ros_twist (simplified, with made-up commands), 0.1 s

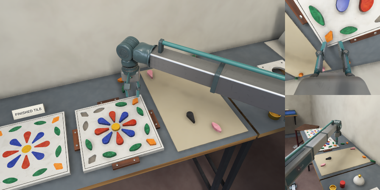R 770 496 57, 0 0 -100, 51 86 0, 32. Base. Camera 69 776 780, 65 -30 -70, -46 -89 -4

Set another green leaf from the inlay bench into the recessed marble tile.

twist: {linear: {x: 0.192, y: 0.003, z: -0.013}, angular: {x: 0.00, y: 0.00, z: -0.16}}
gripper: {position: 0.032}
cmd_vel: {linear: {x: 0.000, y: 0.000}, angular: {z: 0.00}}
